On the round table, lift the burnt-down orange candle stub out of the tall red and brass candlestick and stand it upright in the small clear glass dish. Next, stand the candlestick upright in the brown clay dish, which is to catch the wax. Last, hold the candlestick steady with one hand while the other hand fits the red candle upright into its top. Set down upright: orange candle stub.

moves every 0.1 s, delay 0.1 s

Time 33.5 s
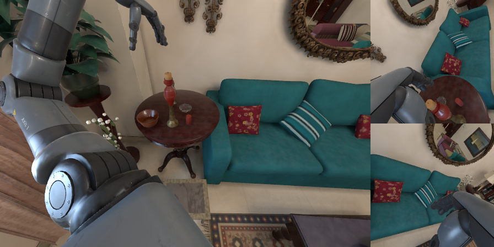C543 R596510321500600499575500566096t517487622i529606624m506607625r482607621e591506228 L469525376501600500425501434096t517513622i529394623m506393625r482393621e409544318

hold
Lm500502500
Lm500519499r501511501
Lm500544486r504542495
Li500501500m500556464r505563468
R500500500 Lm500543457r504553450
Lm500520468r501526456
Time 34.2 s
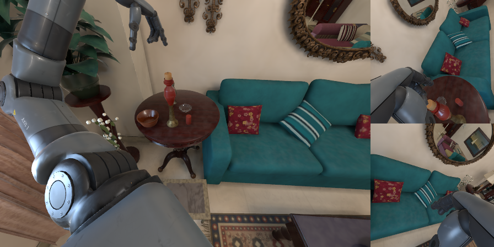C543 R596510321500600499575500566096t517487622i529606624m506607625r482607621e591506228 L469525376501600500425501434076t517513622i529395624m506445602r487447605e409544318

hold
Lm500502493r500501493
Li500501501m500500495r500500494
L499502491500503500500t500494502i499511502
L498507478501507501500t500489502i498517502r500499497
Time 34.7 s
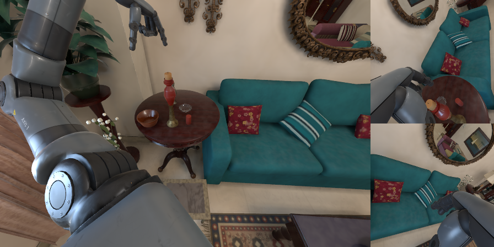C543 R596510322500600499575500566096t517487622i529606624m506607625r482607621e591506228 L469525376501600500425501434071t517513622i529395624m506456576r487460568e409544318

L496511464502511501500t500488501
L494514453502514501500t500488500i500503499
L493516447502516501500t500495499i500502499
L493516445502517502500t500496500e488529483
L489518449504517502500t500496500i500505500e489528479
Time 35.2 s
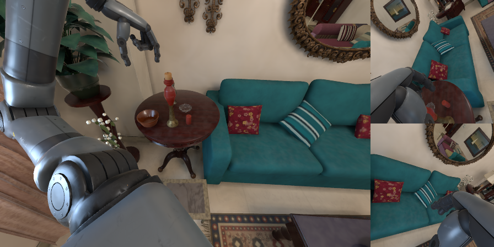C543 R596510322500600499575500566096t517487622i529606624m506607625r482607621e591506228 L467532354500600505412502453048t517498623i527411625m506456575r487460567e403555312

L483522452506517502500t500498500i500501500e487531470
L474524465508515501500e487533462
L463525482511512501500e490536457
L457525501514508500500e495534456
L456523516515503500500e500530463
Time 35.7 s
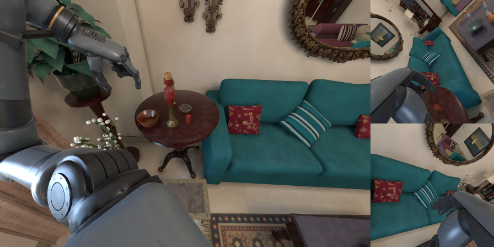C543 R596510322500600499575500566096t517487622i529606624m506607625r482607621e591506228 L453545337500597523403505478045t517495623i527413625m506456575r487460567e397572295

L460520528515500500500e502522470
L465518535517500501500e505520480
L477515538517502501500e507520493
L490512540517504500500
L505508541517506500500
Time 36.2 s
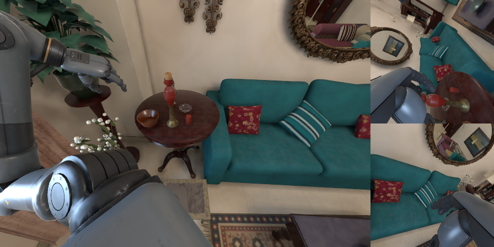C543 R596510322500600500575500566096t517487622i529606624m506607625r482607621e591506228 L435555354502586550402511484045t517495623i527413625m506456575r487460567e399586282

L517505539516508501500
L528502536515510500500
L535500535514511499500
L539498534513512499500e511506528
L541498534513512499500e513505530
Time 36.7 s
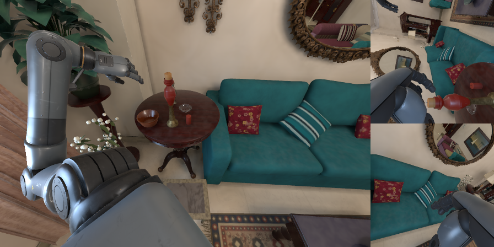C543 R596510322500600500575500566096t517487622i529606624m506607625r482607621e591506228 L448556375512570570401514504045t517495623i527413625m506456575r487460567e403592291

L542498534513512498500e512502527
L542498533512512497500
L538499532511511497500
L533501531509509497500
L526504528507506497500
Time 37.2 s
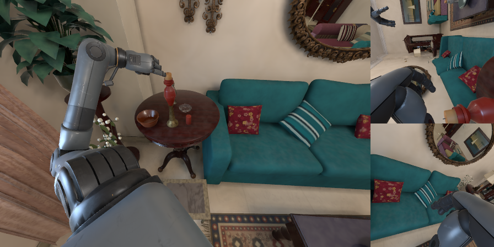C543 R596511322500600499575500566096t517487622i529606624m506607625r482607621e591506228 L469556393531553579405514527045t517495623i527413625m506456575r487460567e410593305

L516507522
L508506513
L503502504
hold
hold
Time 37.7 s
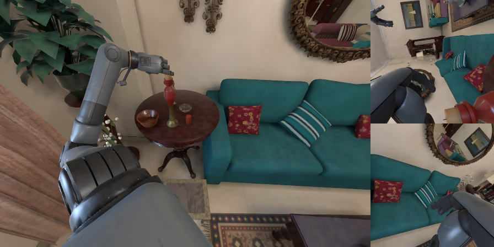C543 R596511322500600499575500566096t517487622i529606624m506607625r482607621e591506228 L475558401534549580406515531045t517495623i527413625m506456575r487460567e413593310

L501500501i500502500
L501505507t500495500i500506500
L502510514
L504513519i500506500
L506514521t500496500i500505500
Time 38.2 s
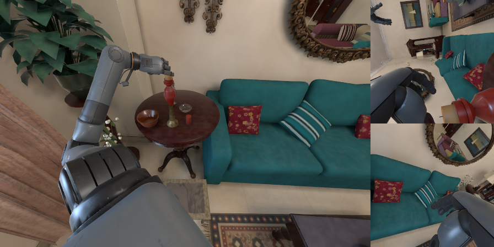C543 R596511322500600499575500566096t517487622i529606624m506607625r482607621e591506228 L476561405535549580406515531038t517491623i527418625m506456575r487460567e414593312

L506511518i500505500
L505507513t500497500i500505500
L503503506t500497500i500505500
L501501501t500496500i500504500
Lt500496500i500504500
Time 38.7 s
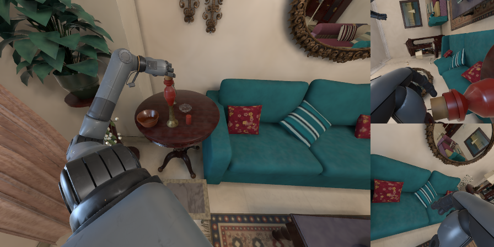C543 R596511322500600499575500566096t517487622i529606624m506607625r482607621e591506228 L478566412534549580406515531030t517487623i526425625m506456575r487460567e416592315

Lt500496500i500504500
Lt500496500i500504500
Lt500496500i500504500
Lt500496500i500504500
Lt500501500i500504500
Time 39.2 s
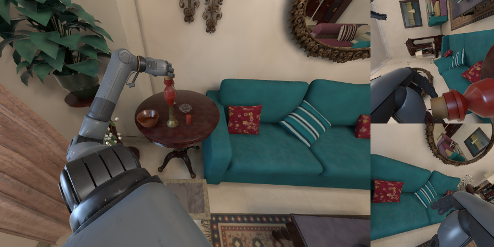C543 R596511322500600499575500566096t517487622i529606624m506607625r482607621e591506228 L478566412534549580406515531022t517482623i526431625m506456575r487460567e416593315

Lt499500500i500500501
Lt500493499i500505499m500500499r500500499
Lt500487498i499511497m500500497r500500497
Lt501483497i499515495
Lm500500497r500500497
L500498500t502483497i499515495m500500497r500500497
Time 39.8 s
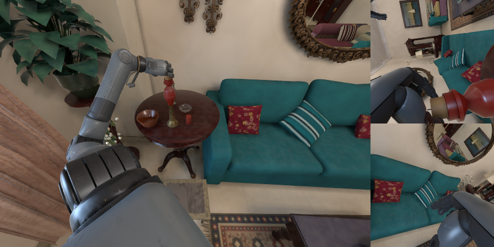C543 R596511322500600499575500566096t517487622i529606624m506607625r482607621e591506228 L478566412534549580406515531019t516480623i525433625m506456572r487460564e416593315

L500491500m500500497r500500497e497493503
L501482500m500500497r500500497
L504476504499497500500m500500497r500500497
L508476510497492500500
L514489517495488500500t504484497m500500497r500499497
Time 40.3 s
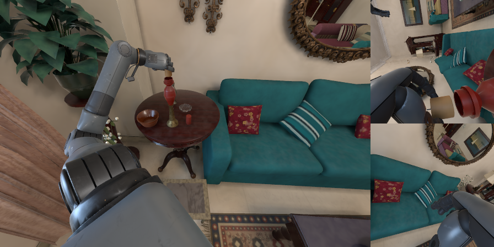C543 R596510322500600499575500566096t517487622i529606624m506607625r482607621e591506228 L479558414532550580405515528019t515480623i525434625m506456568r487460560e415588318

L518503522494485500500
L518511524494484500500
L518511524495484499500m500499498r500499499
L517512524495483499500
L517513524495483498500
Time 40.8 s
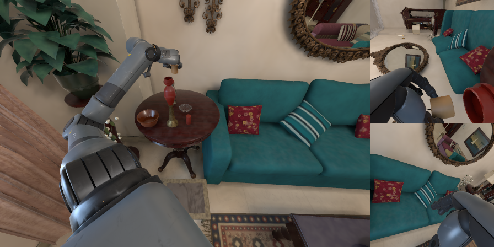C543 R596510322500600499575500566096t517487622i529606624m506607625r482607621e591506228 L488560426510559580401517499019t516480623i525434625m506455565r487458557e417579324

L517517523496483498500
L516521522497482498500
L515526522498481499500
L514529521500481499500
L513534519501481500500
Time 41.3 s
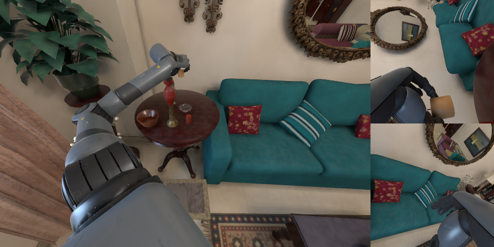C543 R596510322500600499575500566096t517487622i529606624m506607625r482607621e591506228 L495571438485565575408518466020t516480623i525434625m506455564r487458557e423573332

L511537517502481501500
L510540516503481502500
L509542514504482503500
L508544512504482504500
L508547512504481505500
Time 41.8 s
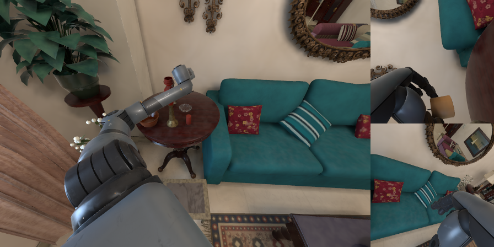C543 R596510322500600499575500566096t517487622i529606624m506607625r482607621e591506228 L499592447458561567425518437020t516480623i525434625m506455564r487458557e438584338

L508546512504481505500
L507546512503482505500
L506543512503483505500
L505539511502485505500
L504532508501488504500
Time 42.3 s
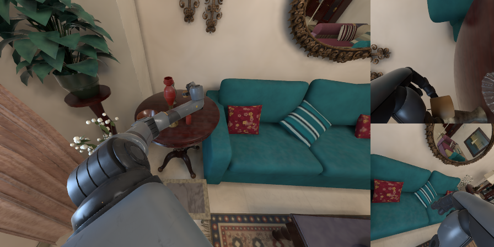C543 R596510322500600499575500566096t517487622i529606624m506607625r482607621e591506228 L502616453432553551448516416020t516480623i525434625m506455564r487458557e461594340

L502523506501491503500
L501512503501495502500
hold
hold
Lt504483497m500500499r500499500
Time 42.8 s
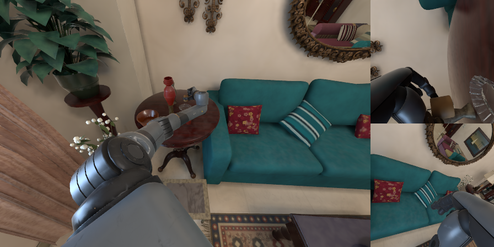C543 R596510322500600499575500566096t517487622i529606624m506607625r482607621e591506228 L503624454425549544457515411020t516480623i525434625m506455564r487458557e475594340

hold
hold
R500502499 L500502500
R500508499e501508500 L500508500e499506501
R500514499e500515500 L500514500e498513501
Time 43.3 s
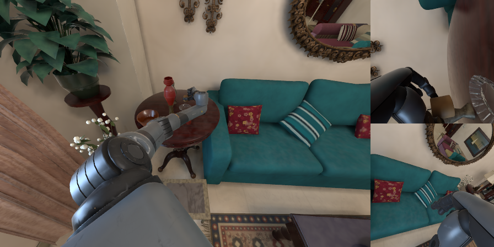C543 R596511321500600499575500566096t517487622i529606624m506607625r482607621e591506228 L502624455425549544457515411019t517480623i525433625m506455563r486457557e475594340

R501516500e499517501 L500516500e499517501
R500510501e499510500 L500510500e500512501
Le500504500
hold
L500499499
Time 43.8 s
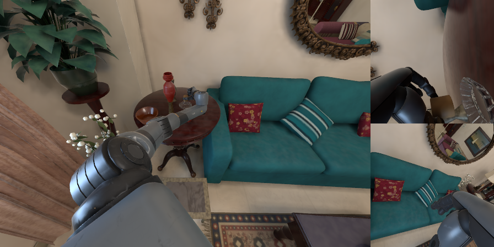C543 R596510322500600499575500566096t517487622i529606624m506607625r482607621e591506228 L502624455425549544457515411019t517480623i525433625m506455563r486457557e475594340

hold
hold
L500506499
L499512498
L498518498
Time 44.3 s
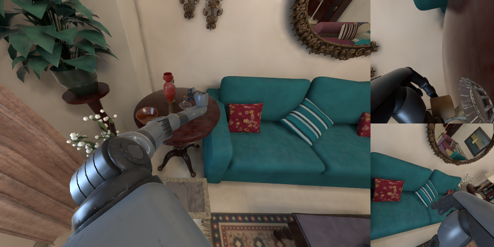C543 R596511322500600499575500566096t517487622i529606624m506607625r482607621e591506228 L502626454425549544457515411019t517480623i525433625m506455563r486457557e475594340

L498521498
L499521498
L500519499
L500513500
L500509500
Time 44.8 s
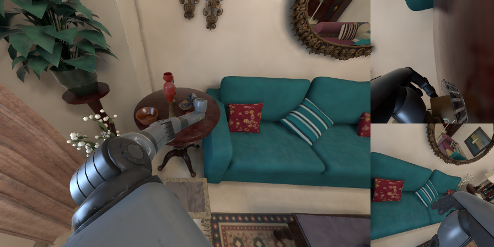C543 R596511322500600499575500566096t517487622i529606624m506607625r482607621e591506228 L502636454425549544457515411019t517480623i525433625m506455563r486457557e477596339

L500505499
hold
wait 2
Lt503487498i499511497
Lt501496499i500504499
Lt500501500i500499500
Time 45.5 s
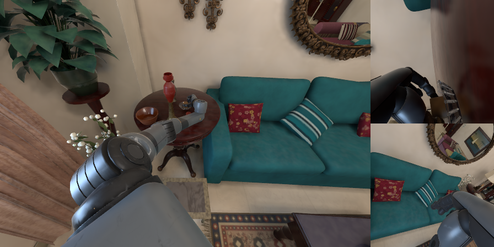C543 R596511322500600499575500566096t517487622i529606623m506607625r482607621e591506228 L502638454425549544457515411020t516480623i525433625m506455563r486457557e479597338

Lt500501500i500499500
Lt500502500i500498500
Lt500502500i500498500
Lt501506500i501493500m500501502r500501501
Lt501510500i501488500m500501505r500501505
Lt501514500i502484500m500500506r500503507
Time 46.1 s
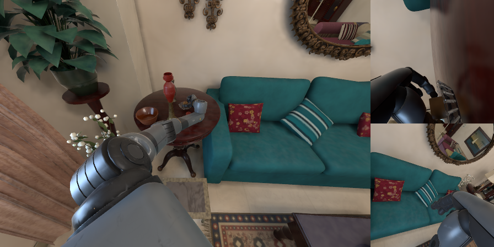C543 R596511322500600499575500566096t517487622i529606624m506607625r482607621e591506228 L502638453425549544457515411027t516485623i526427625m506455564r486458557e479597338

Lt500512500i501486500m500500506r500502507
Lt500507500i501491500m500500506r500501505
Lm500501505r500500503
Lm500501504r500500502
Li500499500m500500502
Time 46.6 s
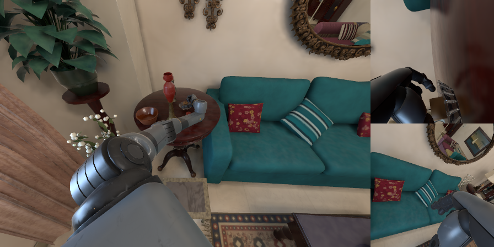C543 R596511322500600499575500566096t517487622i529606624m506607625r482607621e591506228 L502638454425549544457515411047t517497624i527411625m506456574r487460566e479597338

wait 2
L500499500
L502492499t501502500
L505483497
L505471494499499498500t500501500
L502462492498499496500t500499500
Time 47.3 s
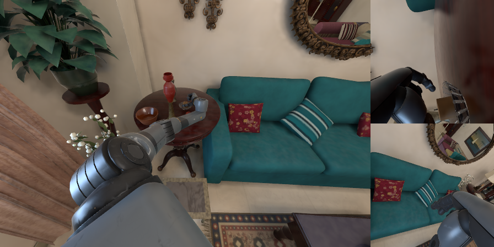C543 R596511322500600499575500566096t517487622i529606624m506607625r482607621e591506228 L503633453425550544457515411049t517498624i527410625m506456575r487460566e477596339

L493453492496498492500
L484450492493497488500
L478447493492496486500
L475447493492496485500e477487506
L475447492493496484500
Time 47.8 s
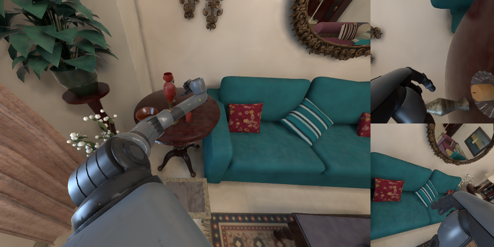C543 R596511322500600499575500566096t517487622i529606624m506607625r482607621e591506228 L497608448435568535464513408048t517497624i527410625m506456575r487460566e465594341

L475447492493496484500
L475448493493496484500
L476451493494495484500
L476457494494494484500
L477465495494494484500
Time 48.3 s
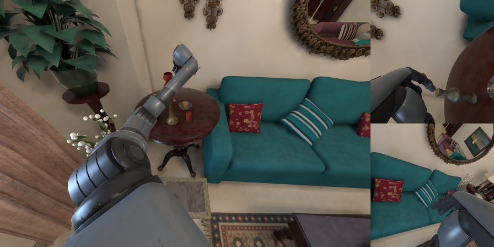C543 R596510322500600499575500566096t517487622i529606623m506607625r482607621e591506228 L485582444457588521475511404048t517497624i527410625m506456575r487460566e458586344

L477472497495494484500
L478480497495493484500
L480489499496492484500
L481496500496492484500
L482506501497491485500
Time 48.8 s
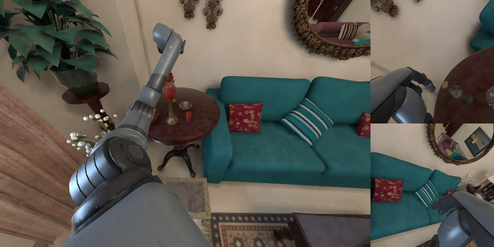C543 R596510322500600499575500566096t517487622i529606624m506607625r482607621e591506228 L474571442484598509490508401048t517497624i527410625m506456575r487460566e458579346

L482513502497490485500
L484520502497490485500
L485524502498490485500
L486525500499489485500
L487521498499490484500
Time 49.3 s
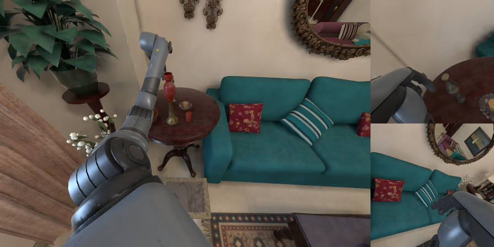C543 R596510322500600499575500566096t517487622i529606624m506607625r482607621e591506228 L466581443512599503510502400048t517497624i527410625m506456575r487460566e457584344

L488516494500491483500
L489511490501491483500
L490506486501491483500
L492501483501492483500
L494496479501493482500
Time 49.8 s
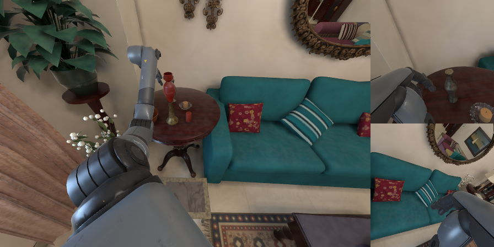C543 R596510322500600499575500566096t517487622i529606624m506607625r482607621e591506228 L461587438541591509527497404048t517497624i527410625m506456575r487460566e457595339

L495491476502494482500
L495487473502494482500
L497483471502495482500e509515489
L498481469503495482500e512514490
L498481469503495482500
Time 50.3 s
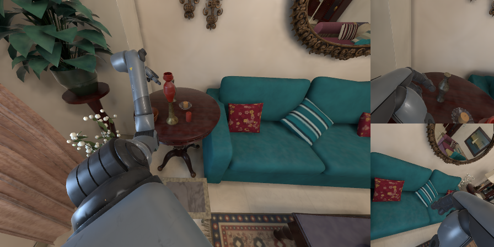C543 R596510322500600499575500566096t517487622i529606624m506607625r482607621e591506228 L460580425567571519536490407048t517497624i527410625m506456575r487460566e461604333

L499481469504495482500
L500481469504495483500
L503484472504495484500
L507488478503496486500
L513496490502498491500
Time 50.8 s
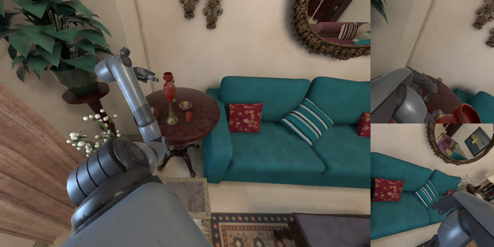C543 R596510322500600499575500566096t517487622i529606624m506607625r482607621e591506228 L460570410583545531542485411048t517497624i527410625m506456575r487460566e472610328

L516503500501499496500
L512504503
hold
hold
hold
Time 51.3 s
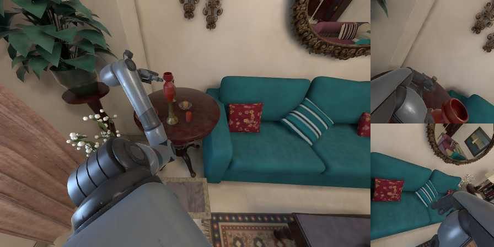C543 R596510322500600499575500566096t517487622i529606624m506607625r482607621e591506228 L465571409585540533543483411048t517497624i527410625m506456575r487460566e478612324

hold
L507504502t500498500i500503500
L514508504t500495500i500505500
L520511506
L523511507t499496500i499505500
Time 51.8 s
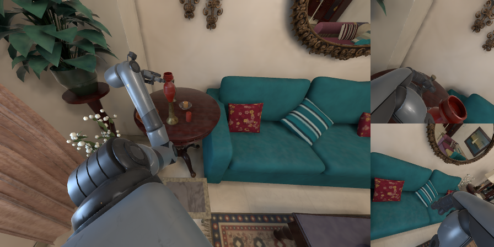C543 R596510322500600499575500566096t517487622i529606624m506607625r482607621e591506228 L469573410585540533543483411044t517495624i527413625m506456575r487460566e480613323

L520510507t499496500i499505500
L514506505i500505500
L507503502t500497500i499505500
Lt500498500i499505500
Lt500497500i499505500
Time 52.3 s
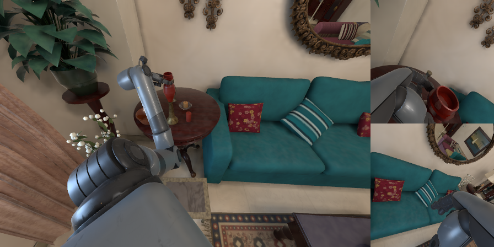C543 R596510322500600499575500566096t517487622i529606624m506607625r482607621e591506228 L477577412585540533543483411035t517490624i526421625m506456575r487460566e484615320

Lt500497500i499505500
Lt500497500i499505500
Lt500496500i499505500
Lt500496500i499505500
Lt500496500i499505500
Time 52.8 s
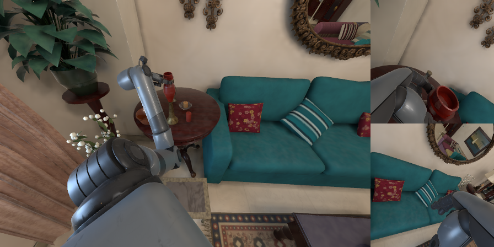C543 R596510322500600499575500566096t517487622i529606624m506607625r482607621e591506228 L477577412585540533543483411027t517486624i526428625m506456575r487460566e484615320

Lt500495500i499505500
Lt500495500i499505500
L500500500t500495500i500501500
Lt500495500
Lt501495499i500508498
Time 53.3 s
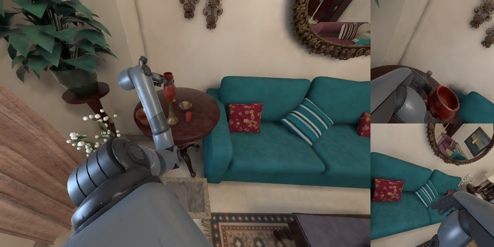C543 R596510322500600499575500566096t517487622i529606624m506607625r482607621e591506228 L477577412585540533543483411019t516479624i525432625m506456575r487460566e484615320

L500499500t502488497i499516495m500500497r500500497
Lt502487497i499517495
Lt502487497i499516495m500500497r500500497
Li499514496m500500497r500500497
Lt503485497i499515495m500500497r500500497
Lt503482496i498518493m500500497r500500497
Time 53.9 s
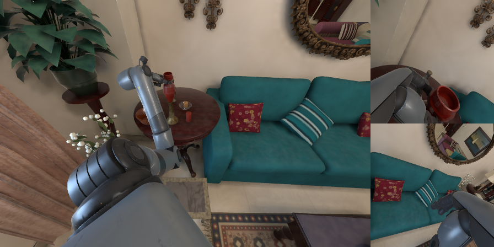C543 R596510322500600499575500566096t517487622i529606624m506607625r482607621e591506228 L477577412585540533543483411013t516476623i525437625m506456571r487460563e484615319

Lt503479494i498521491m500500497r500500497
L499497499t504476493i498524489m500500497
L499496498t505472491i498528487m500500497r500499497
Lt505471490i498529486m500500497
hold
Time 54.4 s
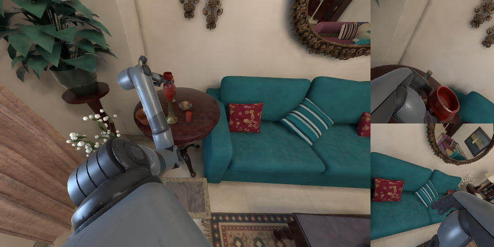C543 R596510322500600499575500566096t517487622i529606624m506607625r482607621e591506228 L477576412585540533543483411012t514475623i525438624m506456566r487459558e484615320

Lm500499498r500499499
hold
L500494499
L499486499
L495475499500499500500
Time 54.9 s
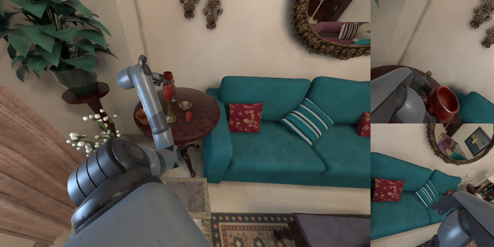C543 R596510322500600499575500566096t517487622i529606624m506607625r482607621e591506228 L477575412585540533543483411011t513474622i525437624m506455563r487458557e484615320

L486463499501496499500t509473491r500499500
L475459499501492499500
L465462499501488498500
R500499498 L456472500502485498500
L450484502502484498500
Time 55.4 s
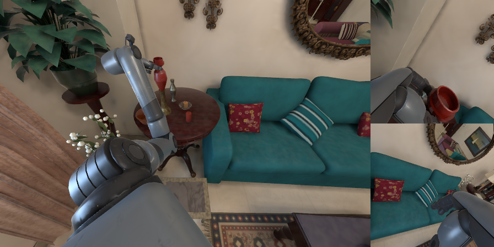C543 R596510322500600499575500566096t517487622i529606624m506607625r482607621e591506228 L464558413581538545554482418012t515474623i525437624m506455563r486457557e479607330

L448494502502483498500
L452498502503484498500
L458499501503486498500
L467498500502488498500
L479498499501492499500
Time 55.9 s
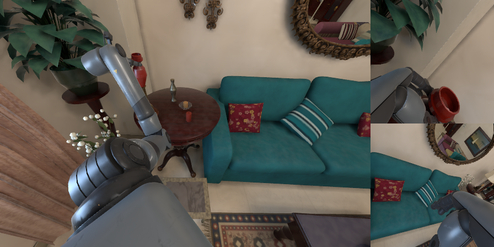C543 R596510321500600499575500566096t517487622i529606624m506607625r482607621e591506228 L439556416567533567574483435011t514474622i525438624m506455563r486457557e473605332

L491498499
L499498499
hold
Lt509472490
hold
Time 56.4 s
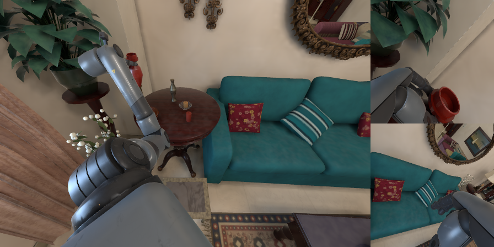C543 R596510321500600499575500566096t517487622i529606624m506607625r482607621e591506228 L435556416564532570577482438012t514474623i525438624m506455563r486457557e472605333

hold
L501498498
hold
L501499499
hold
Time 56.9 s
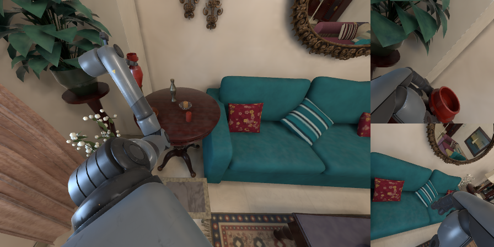C543 R596510321500600499575500566096t517487622i529606624m506607625r482607621e591506228 L435556416563532570577482439012t515474623i525438624m506455563r486457557e472605333

hold
L503503495
L507510491
L509517490
L508522492
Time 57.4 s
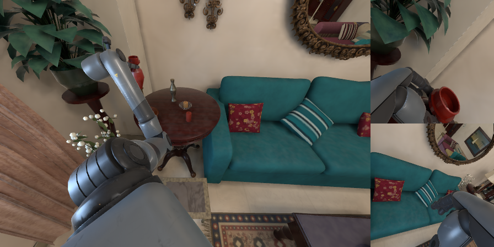C543 R596510321500600499575500566096t517487622i529606623m506607625r482607621e591506228 L437559414563533570577483439011t515474623i525438624m506455563r486457557e474607330

L504525495
L501524498
L499519500
L497514501
L497506501
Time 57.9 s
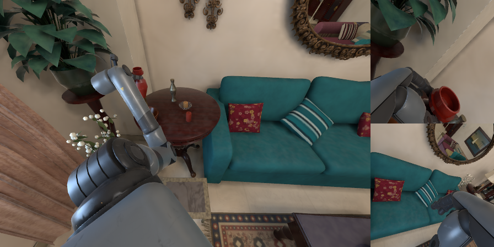C543 R596510321500600499575500566096t517487622i529606624m506607625r482607621e591506228 L438572413564532570577482438011t515474623i525438624m506455563r486457557e479614322

L497500501
L498498501
L499498501
L499497500t509472490i498529485
hold
